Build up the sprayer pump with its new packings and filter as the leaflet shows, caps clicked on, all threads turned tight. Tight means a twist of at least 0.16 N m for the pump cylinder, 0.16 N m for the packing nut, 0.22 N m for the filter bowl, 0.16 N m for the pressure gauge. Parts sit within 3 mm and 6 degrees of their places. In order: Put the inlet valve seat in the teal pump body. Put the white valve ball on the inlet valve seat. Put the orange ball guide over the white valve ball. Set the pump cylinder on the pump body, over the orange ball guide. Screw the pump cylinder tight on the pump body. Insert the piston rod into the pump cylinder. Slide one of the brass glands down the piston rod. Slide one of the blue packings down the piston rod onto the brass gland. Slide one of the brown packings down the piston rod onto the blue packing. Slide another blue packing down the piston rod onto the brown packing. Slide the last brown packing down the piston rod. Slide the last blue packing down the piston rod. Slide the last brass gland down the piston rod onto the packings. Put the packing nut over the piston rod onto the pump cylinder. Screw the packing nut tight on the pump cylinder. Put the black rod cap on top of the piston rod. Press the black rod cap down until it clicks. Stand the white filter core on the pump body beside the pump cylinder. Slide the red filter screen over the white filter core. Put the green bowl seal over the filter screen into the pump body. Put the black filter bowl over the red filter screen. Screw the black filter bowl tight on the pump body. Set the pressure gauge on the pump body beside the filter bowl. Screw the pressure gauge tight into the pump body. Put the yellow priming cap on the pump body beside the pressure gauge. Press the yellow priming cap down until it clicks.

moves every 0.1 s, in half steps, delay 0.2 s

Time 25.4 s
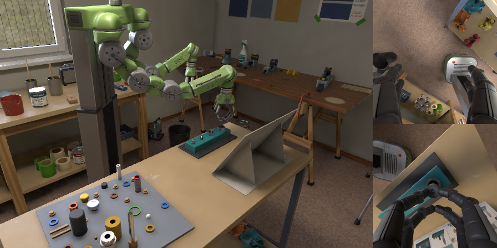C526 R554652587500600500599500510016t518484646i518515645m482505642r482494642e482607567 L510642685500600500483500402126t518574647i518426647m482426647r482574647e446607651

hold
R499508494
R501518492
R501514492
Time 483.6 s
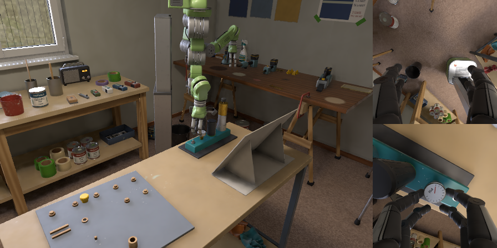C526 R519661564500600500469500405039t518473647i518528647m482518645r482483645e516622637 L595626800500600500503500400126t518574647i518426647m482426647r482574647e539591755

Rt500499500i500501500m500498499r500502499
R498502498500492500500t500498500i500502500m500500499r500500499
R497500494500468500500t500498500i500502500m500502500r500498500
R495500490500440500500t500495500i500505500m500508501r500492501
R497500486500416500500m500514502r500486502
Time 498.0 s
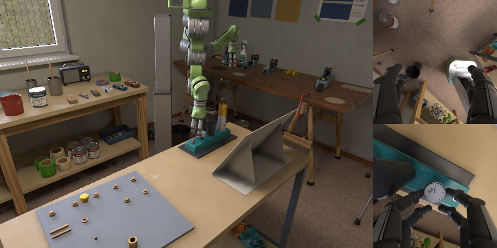C526 R519661564500600500469500405039t518473647i518528647m482514644r482486644e516622636 L595626800500600500503500400126t518574647i518426647m482426647r482574647e539591755

R498502498500496500500i500501500m500498499r500502499
R498502498500492500500t500499500i500502500m500501500r500499500
R497500494500468500500t500498500i500502500m500502500r500498500
R497500490500442500500t500495500i500505500m500508501r500492501
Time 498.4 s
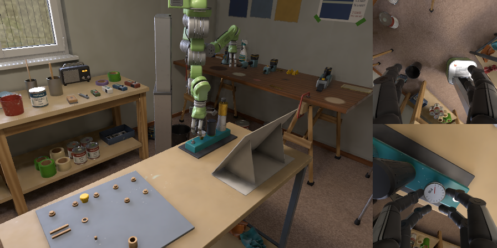C526 R519661564500600500470500405042t518471647i518529647m482515644r482485644e516622636 L595626800500600500503500400126t518574647i518426647m482426647r482574647e539591755

R497500486500418500500t500494500i500505500m500514502r500486502
R499500484500404500500t500497499i500503500m500514502r500486502
R501498484500398500500i500500499m500510502r500489502
R505498486500398498500t500501500i500499500m500506501r500494501
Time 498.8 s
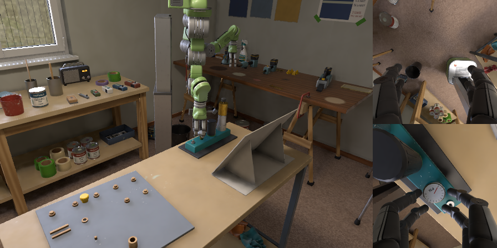C526 R518661561500600500516500401052t518466647i518533647m482524645r482476645e516622635 L595626800500600500503500400126t518574647i518426647m482426647r482574647e539591755

R507500487500398498500
R509500489500398500500
R511500491498396500500r500499500
R513500493498398500500
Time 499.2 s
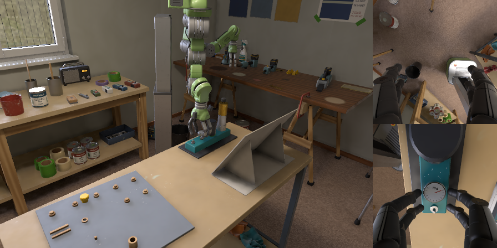C526 R520661559500600500579500438051t518467647i518533647m482532646r482468647e516621632 L595626800500600500503500400126t518574647i518426647m482426647r482574647e539591755

R512500497500410500500
R510498499500426500500
R506498499500456500500
hold
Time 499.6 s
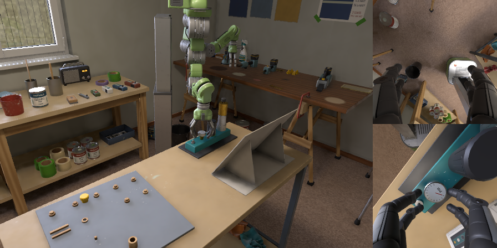C526 R523661558500600500600500503050t518467647i518533647m482532646r482467647e516620631 L595626800500600500503500400126t518574647i518426647m482426647r482574647e539591754

R498500500
hold
Rt500503500i500497500m500498500r500503500
Rt500506500i500495500m500495500r500505500
Ri500495500
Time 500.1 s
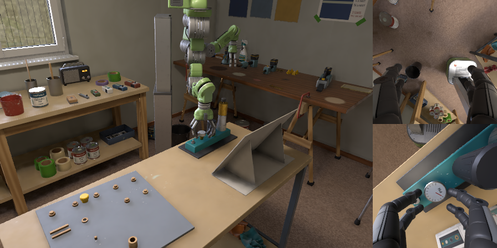C526 R523661557500600500599500515050t518467647i518533647m482532646r482467647e516619631 L595626800500600500503500400126t518574647i518426647m482426647r482574647e539591754

Rt500506500i500499500m500495500r500505500
Rt500501499i500499499m500499500r500501500
Rt500505499i500492498m500494499r500506499
Rt500508497i500485496m500489497r500511497
Rt500507498i500487497m500491497r500509497
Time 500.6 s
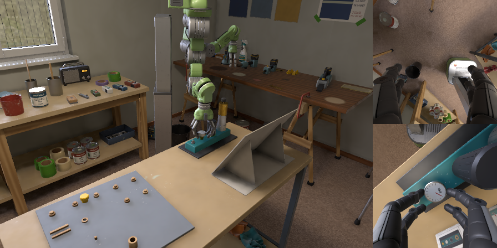C526 R524661557500600500599500515042t518473647i518531647m482527646r482473647e516619631 L595626800500600500503500400126t518574647i518426647m482426647r482574647e539591755

R498500500500504500500t500508498i500486497m500493498r500507498
R492500501500528500500i500487498m500498500
R488500501500558498500i500488498r500501501
R486500503500582498500t501507499i500489498m500501501r500499501
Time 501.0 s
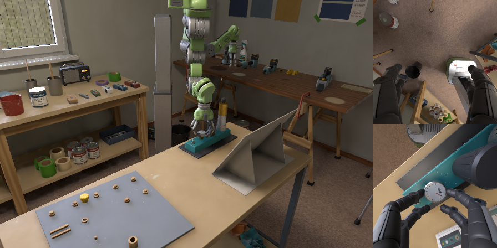C526 R524661557500600500599500514039t518474646i518529646m482518644r482482644e516619631 L595626800500600500503500400126t518574647i518426647m482426647r482574647e539591755

R483500507500596500500
R483500509500602500500t501507498i500491498m500502500r500498500
R487500511500604500500t500506498m500502500
R489500513500604500500i500492499m500503501r500497501
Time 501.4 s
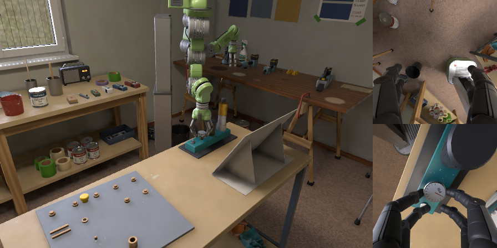C526 R521661558500600500592500461039t518474647i518529647m482518644r482483645e516620632 L595626800500600500503500400126t518574647i518426647m482426647r482574647e539591755

R493500515500604500500m500502501
R495500516500604500500t500509497i500489497m500498499r500502499
R499500514500602500500t500509498i500488497m500496499r500504499
R501500512500592500500
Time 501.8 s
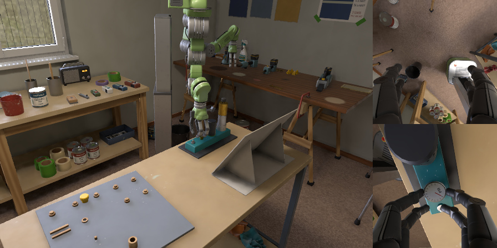C526 R518661561500600500541500409039t518473647i518528647m482520645r482480645e516622634 L595626800500600500503500400126t518574647i518426647m482426647r482574647e539591754

R503500510500574498500i500488497r500503499
R504500504500544498500i500489497r500501500
R502500500t501508498i500490497m500501500r500499500
R500500498500502500500i500491498m500502501r500497501
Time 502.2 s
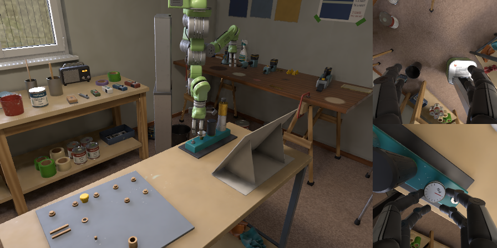C526 R518661564500600500477500403039t518473647i518528647m482517644r482484644e516622637 L595626800500600500503500400126t518574647i518426647m482426647r482574647e539591755

Rt501507498i500492498m500503501
Rt500505499i500494499
Rt500502500i500498500m500500499r500501500
R502500496500498500500t500499500i500501500m500499499
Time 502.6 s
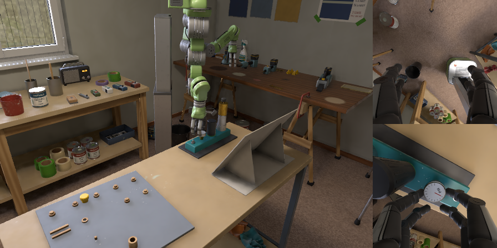C526 R518661564500600500469500405039t518473647i518528647m482519645r482482645e516622637 L595626800500600500503500400126t518574647i518426647m482426647r482574647e539591755

R500500496500496500500t500499500i500501500m500500499r500500499
R500500496500490500500t500498500i500502500m500502500r500498500
R499500494500468500500t500498500i500502500r500497500
R497500490500442500500t500495500i500506500m500508501r500492501
R497500488500420500500i500504500m500511502r500488502
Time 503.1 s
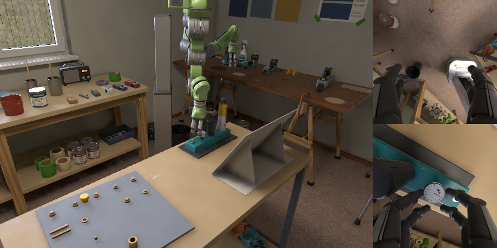C526 R519661564500600500471500404043t518471647i518529647m482518644r482483644e516622637 L595626800500600500503500400126t518574647i518426647m482426647r482574647e539591755

R499500486500406500500t500498500i500502500m500511502r500489502
R501500484500400500500m500508501r500492501
R503498484500398500500m500504501
R507498487500398500500
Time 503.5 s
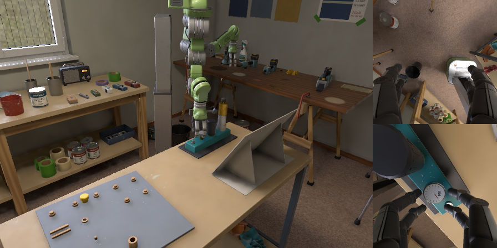C526 R519661561500600500525500403051t518466647i518534647m482528646r482472646e516622634 L595626800500600500503500400126t518574647i518426647m482426647r482574647e539591755

R509500489500398500500m500501501
R511500491500398500500m500501500r500499500
R513500493500402500500
R512500495500412498500
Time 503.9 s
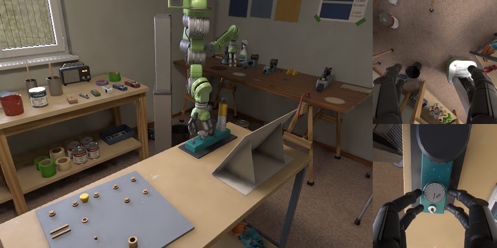C526 R520661558500600500584500445051t518467647i518534647m482532647r482468646e516621632 L595626800500600500503500400126t518574647i518426647m482426647r482574647e539591755

R508500499500428498500
R504498500500456500500
hold
hold
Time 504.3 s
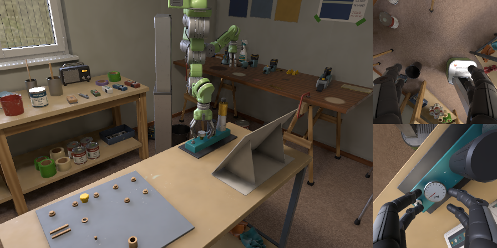C526 R523661557500600500600500506051t518467647i518533647m482533646r482467646e516619631 L595626800500600500503500400126t518574647i518426647m482426647r482574647e539591754

hold
Rt500506499i500495499m500495500r500504500
hold
Rt500506500i500495500m500495500r500504500
Rt500505500i500501500m500495500r500504500
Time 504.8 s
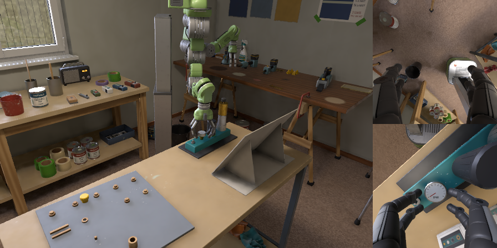C526 R523661557500600500599500513049t518468647i518533647m482532646r482468646e516619631 L595626800500600500503500400126t518574647i518426647m482426647r482574647e539591754

Ri500501500m500496500r500504500
Ri500495499m500496499
Rt500507498i500487498m500491498r500509498
hold
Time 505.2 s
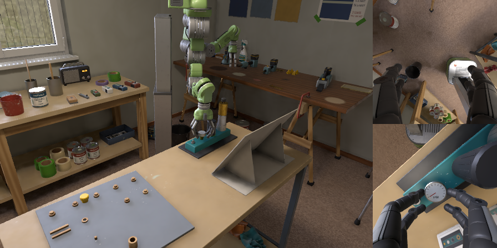C526 R523661557500600500599500513042t518474647i518531647m482526646r482473646e516619631 L595626800500600500503500400126t518574647i518426647m482426647r482574647e539591755

R496500500500516500500t500509498i500487498m500492498r500508498
R492500499500542500500i500489498m500496499r500504499
R488500501500570500500t501507498i500490498m500499500r500501500
R484500505500590500500t501506499i500492499m500502501r500498501
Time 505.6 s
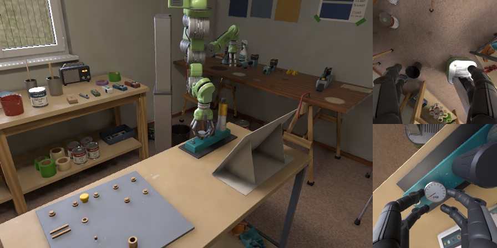C526 R523661557500600500600500509039t518474647i518529647m482518645r482481644e516619631 L595626800500600500503500400126t518574647i518426647m482426647r482574647e539591754

R483500507500600500500i500493499m500503501r500497501
R485502509500602500500t500505499i500493499m500503501r500497501
R489502511500602500500i500494499m500503501r500497501
R491500513500602500500
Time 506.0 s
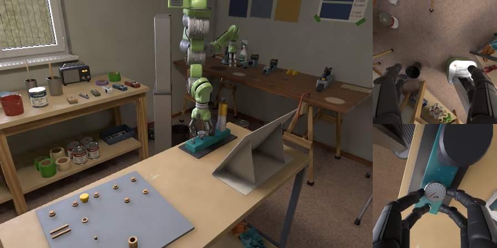C526 R520661558500600500587500451039t519474647i518529647m482518645r482481645e516620632 L595626800500600500503500400126t518574647i518426647m482426647r482574647e539591755

R493500513500604500500t500505499i500495499m500502500r500498500
R497502514500604500500
R499502512500596500500i500496499
R501500510500584500500t500507498i500494499m500499500r500501500
